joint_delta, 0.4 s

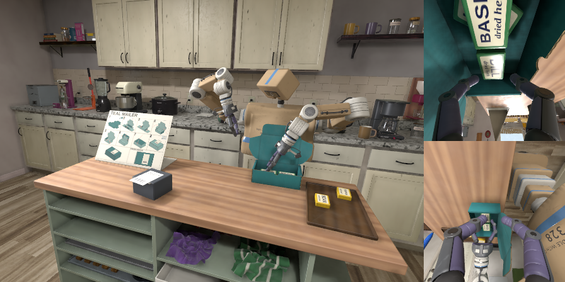R joints 139 42 -92 108 -84 48 -13, 334 -197 206, 0 34 -94, -100 0 0, 25, tips 0 -21 146, 0 21 146. L joints 119 13 -103 101 -48 21 10, 378 -17 65, 1 -47 -88, 100 1 0, 58, tips 0 37 146, 0 -37 146. Torso joints 388. Base. Camera 1430 27 468, -92 -29 -27, -31 95 3

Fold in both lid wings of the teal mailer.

R499500500500500499500501t500499500i500500500 L528497511479489539501501t500501500i500499500 B500500500
